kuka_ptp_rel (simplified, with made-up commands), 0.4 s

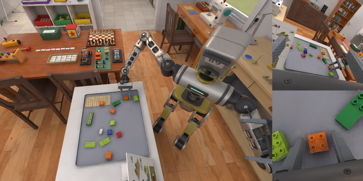R joints 65 121 -103 120 -44 33 -81, 254 -423 28, 48 42 -77, 66 -75 0, 47. L joints 37 48 27 131 -68 78 20, 329 213 431, 49 -87 -7, -81 -49 32, 110. Torso joints 354. Base. Camera 676 -11 869, -49 -36 -79, -61 79 2

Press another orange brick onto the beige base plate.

R: PTP_REL {A1 0.00, A2 -0.11, A3 -0.44, A4 -0.22, A5 0.71, A6 -0.13, A7 -0.95}
R: GRIP(7.3)
